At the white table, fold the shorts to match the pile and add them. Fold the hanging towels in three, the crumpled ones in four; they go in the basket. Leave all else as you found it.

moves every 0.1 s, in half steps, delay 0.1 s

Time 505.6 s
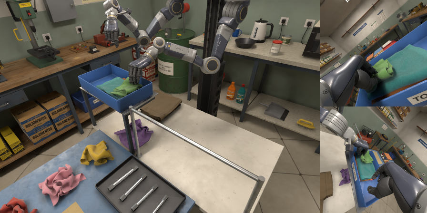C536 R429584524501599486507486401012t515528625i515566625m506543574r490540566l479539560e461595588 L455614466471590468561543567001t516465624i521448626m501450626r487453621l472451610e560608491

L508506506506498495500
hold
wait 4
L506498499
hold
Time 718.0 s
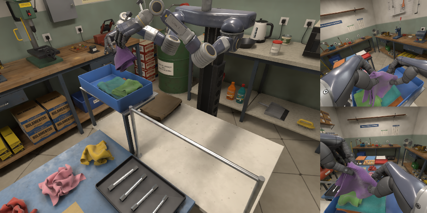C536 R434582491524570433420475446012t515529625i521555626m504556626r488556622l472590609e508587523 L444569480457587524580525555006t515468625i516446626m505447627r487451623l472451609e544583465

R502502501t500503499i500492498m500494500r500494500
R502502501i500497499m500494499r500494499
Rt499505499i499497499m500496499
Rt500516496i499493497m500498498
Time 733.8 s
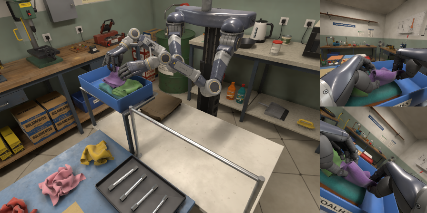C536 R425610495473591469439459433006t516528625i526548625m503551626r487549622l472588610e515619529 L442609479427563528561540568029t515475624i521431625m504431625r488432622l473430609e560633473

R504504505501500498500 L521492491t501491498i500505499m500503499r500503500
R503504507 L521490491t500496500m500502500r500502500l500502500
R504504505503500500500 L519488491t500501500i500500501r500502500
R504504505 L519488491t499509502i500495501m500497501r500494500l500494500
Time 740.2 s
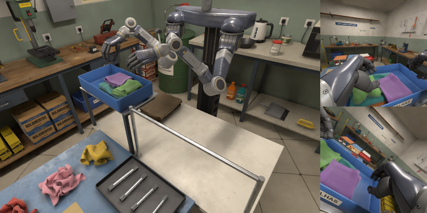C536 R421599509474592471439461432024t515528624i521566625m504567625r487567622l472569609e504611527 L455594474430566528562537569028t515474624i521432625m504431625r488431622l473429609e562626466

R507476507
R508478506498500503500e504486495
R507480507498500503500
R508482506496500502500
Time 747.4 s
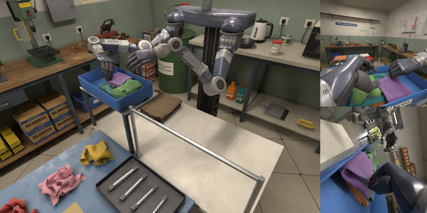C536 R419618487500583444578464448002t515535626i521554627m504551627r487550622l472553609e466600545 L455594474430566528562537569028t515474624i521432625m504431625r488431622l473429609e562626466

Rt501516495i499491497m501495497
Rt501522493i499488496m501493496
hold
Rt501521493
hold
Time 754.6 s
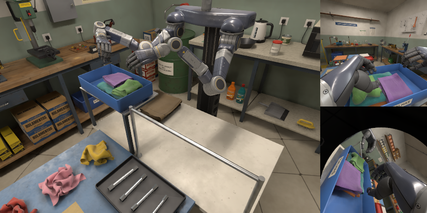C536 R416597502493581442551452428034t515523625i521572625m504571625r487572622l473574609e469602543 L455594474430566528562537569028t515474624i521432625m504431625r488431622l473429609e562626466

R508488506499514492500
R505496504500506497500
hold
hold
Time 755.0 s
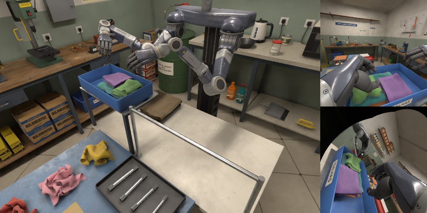C536 R417595504491581442539449423034t515523625i521572625m504571625r487572622l473574609e472603541 L455594474430566528562537569028t515474624i521432625m504431625r488431622l473429609e562626466

R502498501
R502496501498504499500t500492500i500508500m500508500r500508500l500508500 L504496501498498499500t500508500i500492500m500492500r500492500l500492500
R503492502496508499500t500483500i500516500m500516500r500516500l500516500 L508492503498492499500t500517500i500483500m500484500r500484500l500483500
R505490506492514497500t500476499i500523500m500520500r501519500l500520497 L511486505500486497500t500524500i500477500m500481501r500483501l500478498
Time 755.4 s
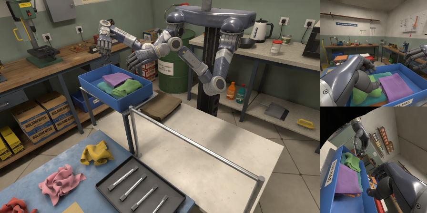C536 R417595504490580441537448423043t515518625i521576625m504576626r487577622l472579610e472603541 L455594474430567526561537570037t515479624i521427625m504427625r488426622l472424610e562626466

R506486509491522496500t500479500m500520500r500518499l500515495 L515482506500482497500t500524500i500479500m500479500r500479500l500480495
R507484510489526495500i500511500r500513499l500509496 L523480506500478497500i500486500m500484500r500484499
R511482513489526495500 L528482503500476497500
R512486514489528495500 L532484501498476496500
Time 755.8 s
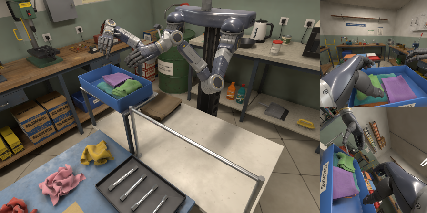C536 R417592505483576438522441422089t515494625i521598625m504599626r487599621l473596606e477606538 L459590475428568516551536578088t515505625i521402626m504402626r488402622l472401605e559624466

R512488514490528493500e537510480 L534488500497480498500
R514490515490526493500 L538492498497484498500
R515492516490524493500 L540494497497486498500
R517496517491522491500 L545496496495490496500e513496489
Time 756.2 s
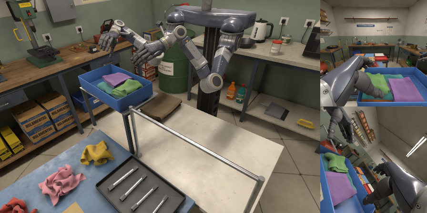C536 R419589508474572436503435424090t515494625i521599626m504599626r487600621l473598606e484608534 L466588473428569504540537584090t515506625i521401626m504401626r488401621l472400605e558622466

R519500521493522490500 L549502494494492495500e522500486
R524502525493524490500 L557506489492494497500e533512489
R527502527493524490500 L565510485490496497500e544520490
R529502531493522490500 L575514482486496495500e554524490
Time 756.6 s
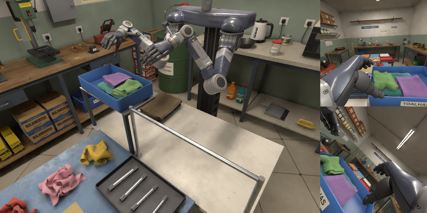C536 R423589513468571437485430430090t515494625i521599626m504599626r487600621l472598606e492612531 L478589471429571496535540584090t515506625i521401626m504401626r488401621l472400605e562622463

R531502535494520488500 L578518480485496494500e562526493
R533504536495520489500 L580520479485498494500
R531506535496518492500 L580522479486498492500
R530508534496516492500 L576524481487498493500
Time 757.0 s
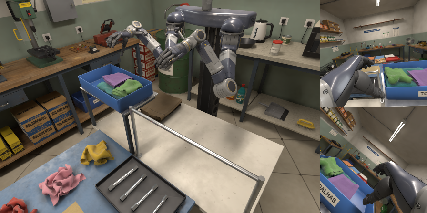C536 R430590520463570439469429437090t515494625i521599626m504599626r487600621l472598606e500615530 L495593465433572486535548580090t515506625i521401626m504401626r488401621l472400605e576628462

R527508534497514493500 L573526481487498493500
R527510532500512497500e523508499 L569526483489498495500e576538525
R523512529500510500500 L563528484492498494500
R523516526500508500500 L561532485492500494500
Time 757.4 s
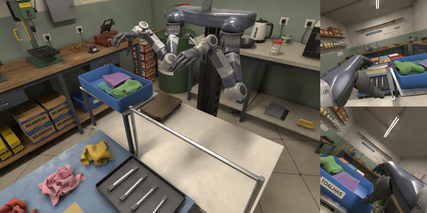C536 R436592527460571442460429442090t515494625i521599626m504599626r487600621l472598606e506618530 L511599461436574478536554576090t515506625i521401626m504401626r488401621l472400605e592637466

R520522527500508500500 L559534486492500494500
R518530526500508500500 L558538488494498495500
R518536526500508500500 L557542489494500495500
R520542524500506500500 L557546489495500494500
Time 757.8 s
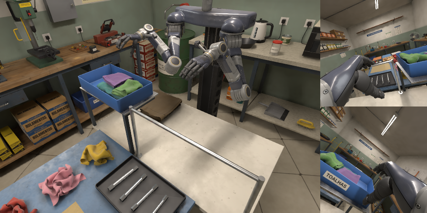C536 R440598532456570444457429445090t515494625i521599626m504599626r487600621l472598605e511623531 L524608457439575474538556574090t515506625i521401626m504401626r488401621l472400605e606649481

R518546523501506498500e546530518 L557550489495500494500
R515546523501506498500e548528520 L553550489494500495500e467544659
R512546521500504500500e545528520 L545544488495498496500e416530649
R512546518500504500500e544526522 L541542491495498496500e381512631
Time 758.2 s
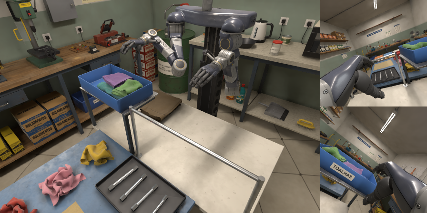C536 R444608537454571447454429446090t515494625i521599626m504599626r487600621l472598605e521630535 L535618454441575471540558571090t515506625i521401626m504401626r488401621l472400605e606660513

R511548515e546522521 L540548492495500496500e380492611
R511548515e546516521 L542552493496500495500e410482583
R511542515 L536546494496500495500e450482552
R509532511 L528534496e473488530
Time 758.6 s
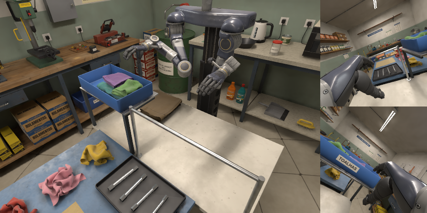C536 R446618540453571447453429447090t515494625i521599626m504599626r487600621l472598605e531635540 L544628451443576468540559570090t515506625i521401626m504401626r488401621l472400605e583660538

R506518505 L517520497
R503506502
R500500503500502500500
L500498503
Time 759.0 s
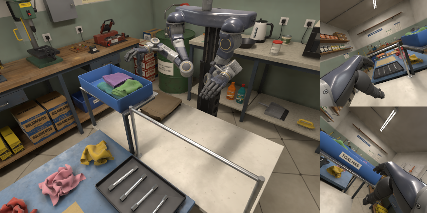C536 R447622541453571447453429447090t515494625i521599626m504599626r487600621l472598605e534636542 L547632451444576468541560569090t515506625i521401626m504401626r488401621l472400605e579658542

hold
hold
hold
hold
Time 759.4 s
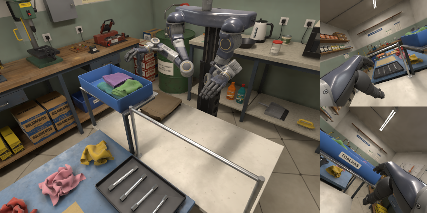C536 R447622541452571448453429448090t515494625i521599626m504599626r487600621l472598605e535635541 L547632451444576468541559569090t515506625i521401626m504401626r488401621l472400605e579658542

hold
hold
hold
hold
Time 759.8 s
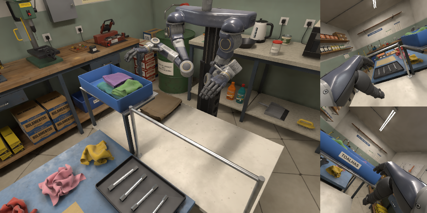C536 R447622541452571448453429448090t515494625i521599626m504599626r487600621l472598605e535635541 L547632451444576468541559569090t515506625i521401626m504401626r488401621l472400605e579658542

done
